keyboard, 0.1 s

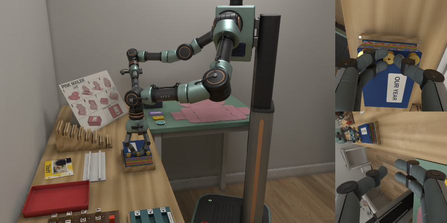R -181 452 1706, 12 63 -77, -9 78 62, 10, tips 0 -14 146, 12 13 146, -12 13 146. L -127 581 1168, 0 100 0, -97 0 -23, 8, tips 0 12 145, 12 -13 146, -12 -12 146. Base. Camera 668, 0 33 94, 100 1 0

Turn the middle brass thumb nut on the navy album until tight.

R> x1 L> e3 x8 thumb 0 3 2 index 0 -3 2 middle 0 -2 1
